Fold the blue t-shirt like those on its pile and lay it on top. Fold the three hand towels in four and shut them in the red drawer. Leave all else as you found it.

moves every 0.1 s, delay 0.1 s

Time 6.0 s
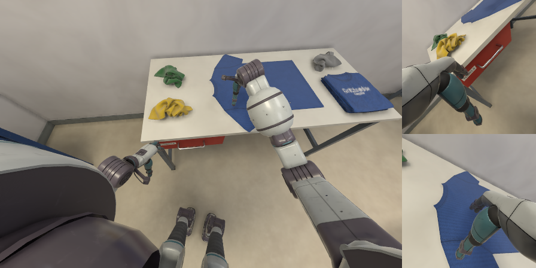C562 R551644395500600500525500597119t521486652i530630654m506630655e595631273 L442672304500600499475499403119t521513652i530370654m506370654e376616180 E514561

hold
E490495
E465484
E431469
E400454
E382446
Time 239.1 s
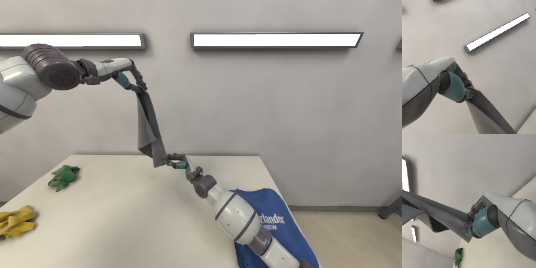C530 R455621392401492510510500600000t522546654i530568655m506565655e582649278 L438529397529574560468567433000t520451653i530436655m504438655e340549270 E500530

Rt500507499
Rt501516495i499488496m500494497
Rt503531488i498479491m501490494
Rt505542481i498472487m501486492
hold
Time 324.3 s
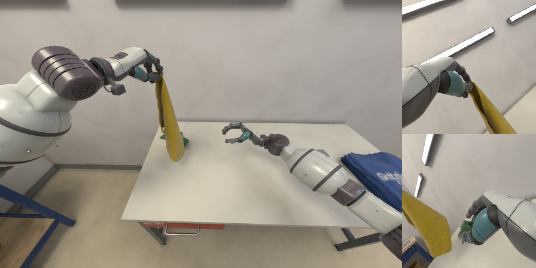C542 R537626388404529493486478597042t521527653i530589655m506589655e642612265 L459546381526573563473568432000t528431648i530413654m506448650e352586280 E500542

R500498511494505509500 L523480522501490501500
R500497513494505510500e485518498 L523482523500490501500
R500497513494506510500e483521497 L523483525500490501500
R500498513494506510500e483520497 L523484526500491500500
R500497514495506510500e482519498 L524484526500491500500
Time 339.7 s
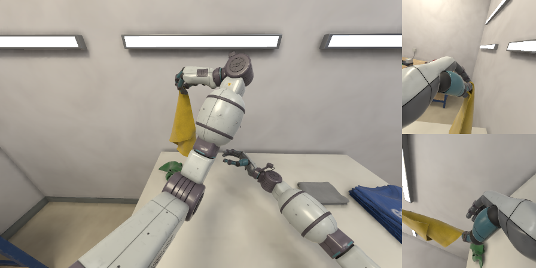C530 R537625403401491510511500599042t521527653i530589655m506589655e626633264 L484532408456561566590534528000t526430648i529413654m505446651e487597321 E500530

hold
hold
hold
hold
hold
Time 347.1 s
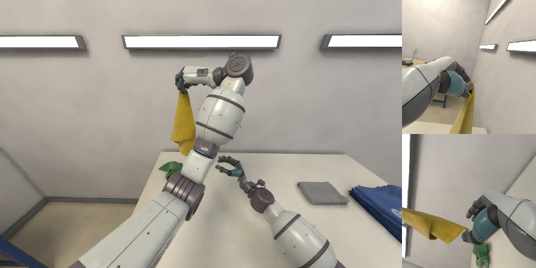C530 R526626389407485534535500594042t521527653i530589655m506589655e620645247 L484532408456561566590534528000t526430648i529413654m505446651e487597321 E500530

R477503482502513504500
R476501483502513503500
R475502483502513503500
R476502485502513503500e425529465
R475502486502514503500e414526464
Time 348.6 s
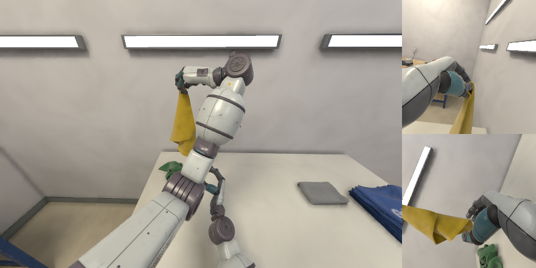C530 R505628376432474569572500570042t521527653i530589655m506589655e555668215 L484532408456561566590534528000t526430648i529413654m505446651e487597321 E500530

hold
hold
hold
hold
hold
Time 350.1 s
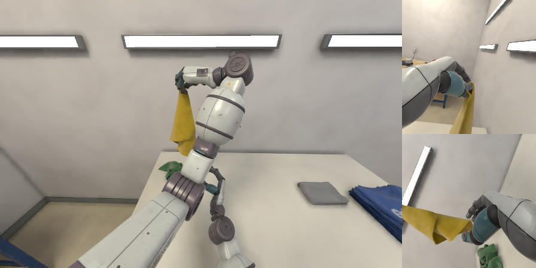C530 R505628376432474569571500570042t521527653i530589655m506589655e555668215 L484532408456561566590534528000t526430648i529413654m505446651e487597321 E500530

hold
hold
hold
hold
hold
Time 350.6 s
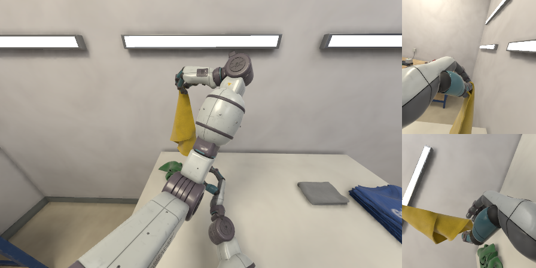C530 R505628376432474569571500570042t521527653i530589655m506589655e555668215 L484532408456561566590534528000t526430648i529413654m505446651e487597321 E500530

hold
hold
hold
hold
hold
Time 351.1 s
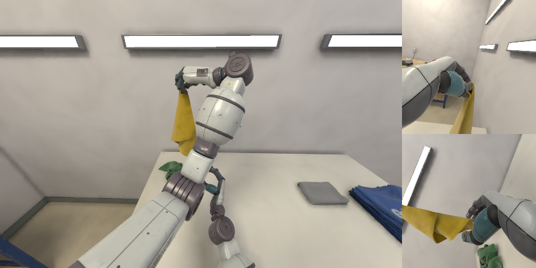C530 R505628376432474569571500570042t521527653i530589655m506589655e555668215 L484532408456561566590534528000t526430648i529413654m505446651e487597321 E500530

hold
hold
hold
hold
hold
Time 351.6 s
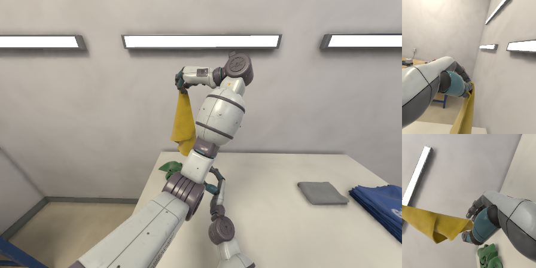C530 R505628376432474569571500570042t521527653i530589655m506589655e555668215 L484532408456561566590534528000t526430648i529413654m505446651e487597321 E500530

hold
R502500500500499500500e511500503 L500499500499503502500
R505500501500497500500e525499508 L500499499498506503500e488505502
R508500503500495499500e537498512 L500499498496509505500e478506505
R510501504500494499500e542496514 L499499499494512507500e472506506
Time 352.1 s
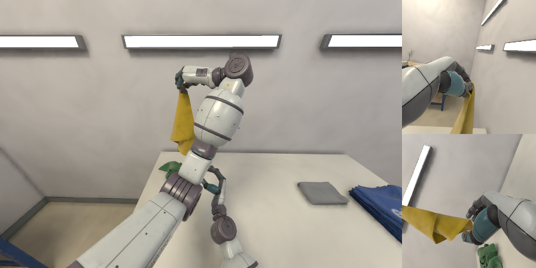C530 R506628376431474567569500572042t521527653i530589655m506589655e560668217 L484531408458561568590538522000t527430648i529413654m505446651e485598322 E500530

R510501503500493499500e541495513 L499499499494513507500e469505506
R510501503500493499500e536494511 L499498498494513507500e467503507
R510501504500493499500e533493511 L499498498494513507500e467500507
R510501504500493499500e531492511 L499499499494513507500e466499507
R510501504499493499500e529492510 L499498499494513507500e466496507
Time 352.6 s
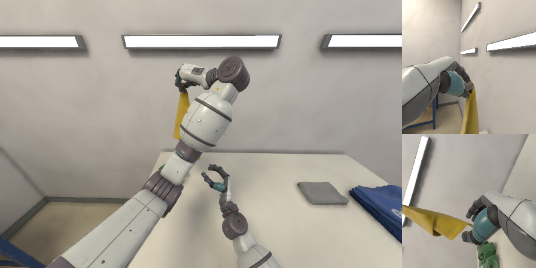C530 R511628378422475558560499580042t521527653i530589655m506589655e579666223 L484531407466563570586552496000t527430648i529413654m505447650e468600325 E500530

R509502504499493499500e527492510 L499498498494513507500e467496506
R509500505500493499500e524492510 L499497498494513507500
R509501504500493499500 L498498499493513507500
R510502504500493499500 L499499499493514507500
R510501505500493499500 L499499498494514507500
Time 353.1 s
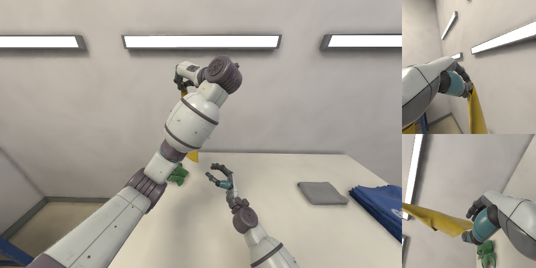C530 R515629380415477547549499587042t521527653i530589655m506589655e592662229 L483530406473567569573561470000t527430648i529413654m506447650e454599327 E500530

R508500506500493499500 L499497499495513507500e483500500
R507500506500493499500 L499497499494513507500e477494503
R507502506499493499500 L499498499494513507500
R508501506499493499500 L498499499494513507500
R508501506500493499500 L500498499494513507500e485498500
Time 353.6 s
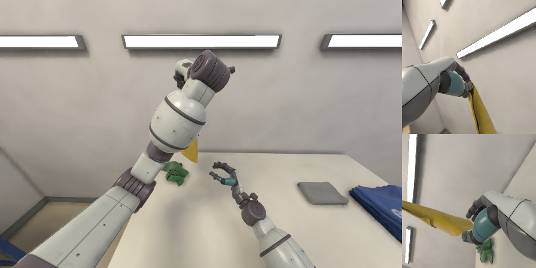C530 R520630382409479536537499593042t521527653i530589655m506589655e600658234 L484530406480572567554565447000t527429648i529413654m506448650e444599328 E500530

R507501506500492499500 L500498499494513507500
R506501507500492499500 L499498498496514505500
R507501508500493499500 L497497498498515504500
R506502508499493499500 L497498498499516503500e474501497
R506500509500493499500 L498497498500516501500e466496497
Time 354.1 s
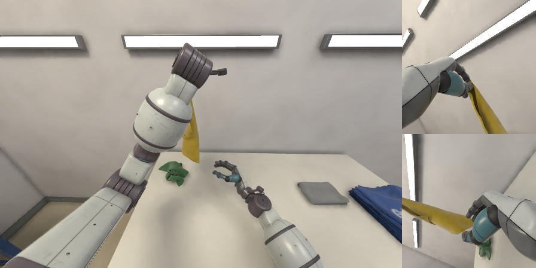C530 R523631386405480523523498597042t521527653i530589655m506589655e604655240 L483529405488575565530565430000t527429648i529413654m506448650e436599327 E500530

R505501509500493499500 L497497497500516501500
R504501509500492499500e509490518 L498497497500517501500
R505501509499492499500e510489519 L498498498500517501500
R506500511499493499500 L499497498500516501500
R505502510500493498500 L498498498500516501500
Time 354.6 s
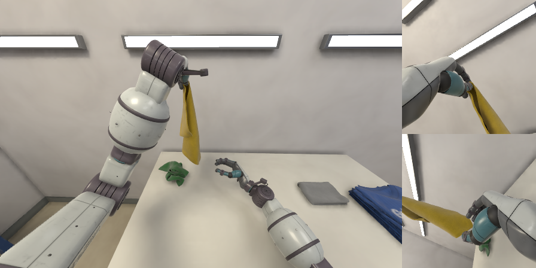C530 R526631390402481509509499600042t521527653i530589655m506589655e607651249 L483528404505575566506566425000t527429648i529413654m506449649e423600325 E500530

R504501510500492498500 L497497498500516501500
R503501511500492499500 L497497498500516501500
R503501511500493499500 L497497498500517501500
R502502511499493499500 L498498499500517502500
R503500512500493499500 L497497499500516501500
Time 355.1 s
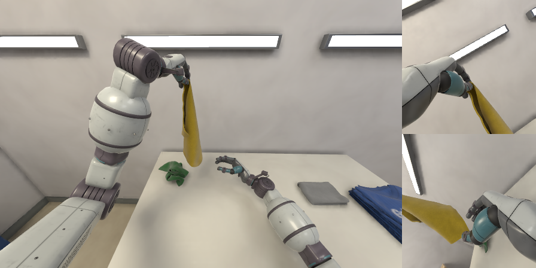C530 R527632395401484495495499600042t521527653i530589655m506589655e608647260 L483526402522576562481565427000t527429648i529413654m506449649e415601322 E500530

R503500512500492499500 L498497499500516501500
R503502511500492498500 L498498499500516501500
R502501512500493498500 L498497500500516501500
R502501511499493499500 L498497500500516501500
R502500510499494499500 L498498500500513501500
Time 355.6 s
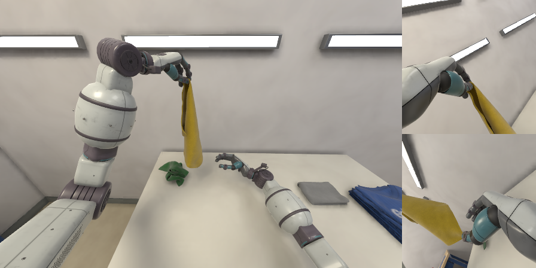C530 R529633401403485481481499598042t521527653i530589655m506589655e606642272 L483525401536576553458565436000t527429648i529413654m506450649e409600320 E500530

R501500507500496499500 L498498500500510501500
R500500503
hold
R500500500500500500500
hold
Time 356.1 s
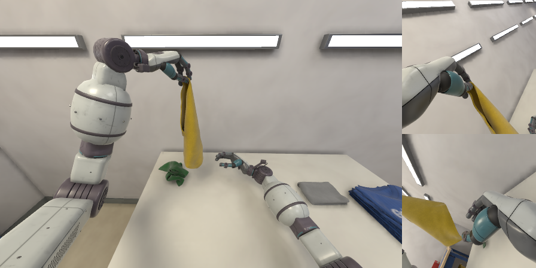C530 R529633403404486476476500597042t521527653i530589655m506589655e605639278 L483524401541577549450564442000t527429648i529413654m506450649e407598320 E500530

R500500500 L500500500
hold
hold
hold
hold
hold
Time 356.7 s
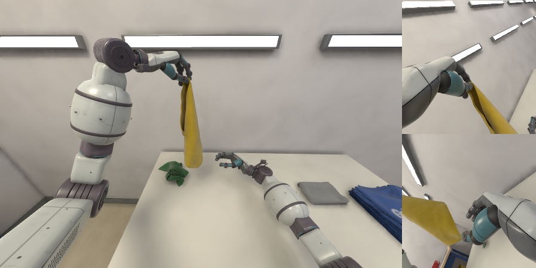C530 R529633403404486476476500597042t521527653i530589655m506589655e605639278 L483524401541577549450564442000t527429648i529413654m506450649e407598320 E500530

hold
hold
hold
hold
hold
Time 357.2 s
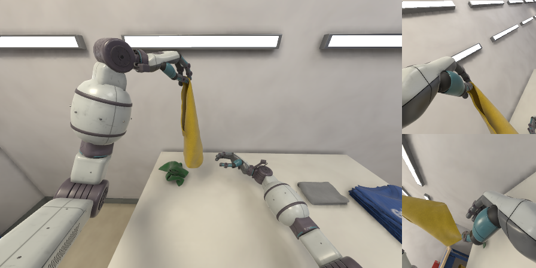C530 R529633403404486476476500597042t521527653i530589655m506589655e605639278 L483524401541577549450564442000t527429648i529413654m506450649e407598320 E500530

hold
hold
R499500500500499500500 L500500499500503500500
R499500501 L499499499500506500500
R498501502500498500500 L499499499499509501500
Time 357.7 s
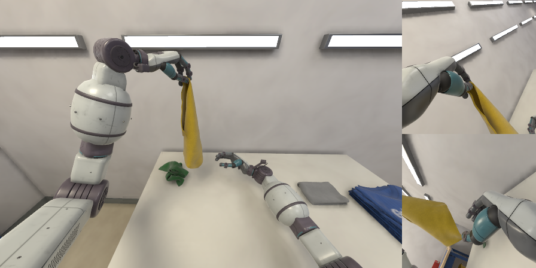C530 R529633403404486476475500597042t521527653i530589655m506589655e604639279 L483524400542577548449564443000t527429648i529413654m506450649e407598320 E500530

R497501502500497500500 L499499498499512502500
R497500503500497501500 L499499498499513502500
R497500503500497501500 L499498498499513501500
R497501502500497500500 L499498498499513501500
R497501502500497500500 L499499498499513502500
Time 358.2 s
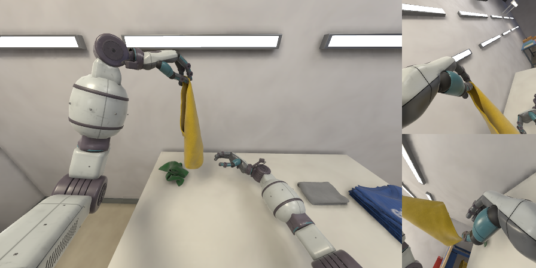C530 R528633404405485471471500596042t521527653i530589655m506589655e602638282 L483524399549578538436562454000t527429648i529413654m506450648e406595321 E500530

R497501502500497500500 L499499498499513502500
R497500503500497500500 L500498498499513502500
R497501503499497500500 L500498499499512502500
R497501502499497501500e498494509 L500498499499512502500
R497501502500497501500e498495509 L500498498499513502500
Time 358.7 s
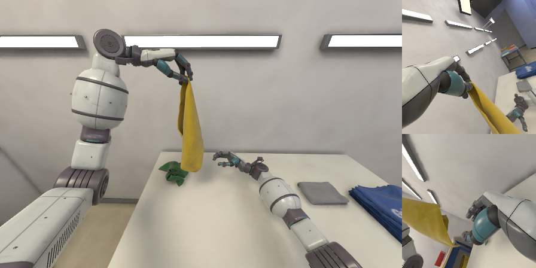C530 R526633405407484466466500594042t521527653i530589655m506589655e599636287 L483523397554581525425559470000t527429648i529413654m507450648e408589324 E500530

R498500502500497500500e496496509 L500498498499513502500
R497501502500497500500e494496509 L500499498498513502500
R497499503500497500500 L500498498499512502500
R496501502500497500500 L500499498499512502500
R496502501500497500500 L500499498499513502500
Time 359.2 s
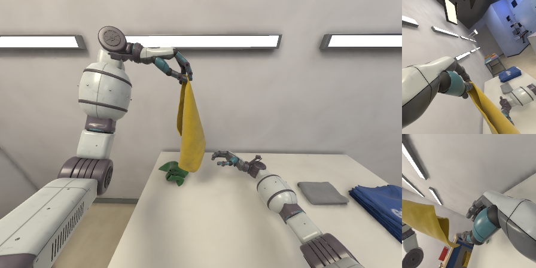C530 R525633406410483461460500592042t521527653i530589655m506589655e597633292 L483522395555583510418556488000t527429648i529413654m507451648e412582328 E500530

R497500503500497500500 L500498498499513502500
R498499503500497500500 L501498498499512502500
R498501502500498500500 L501499499499510502500
R498501501500498500500 L501499499499507501500
L500499499500504501500
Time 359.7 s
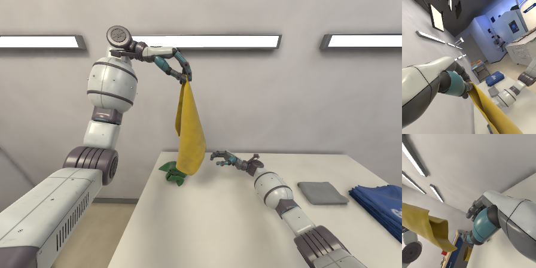C530 R523634407412483456456500590042t521527653i530589655m506589655e594631296 L483522394554584497416554506000t527429648i529413654m507451648e417575332 E500530

hold
hold
hold
hold
hold
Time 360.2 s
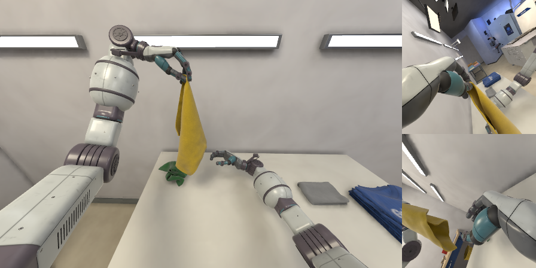C530 R523634407412483455455500589042t521527653i530589655m506589655e593631297 L483522394553585495416553509000t527429648i529413654m507451648e418574332 E500530

hold
hold
hold
hold
hold
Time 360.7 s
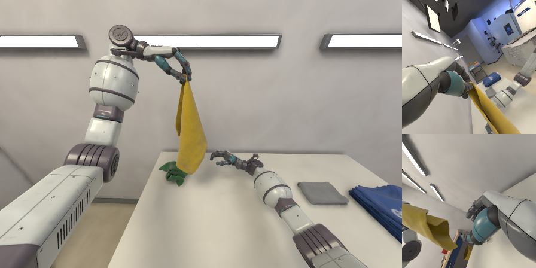C530 R523634407412483455455500589042t521527653i530589655m506589655e593631297 L483522394553585495416553509000t527429648i529413654m507451648e418574332 E500530

hold
hold
hold
hold
hold
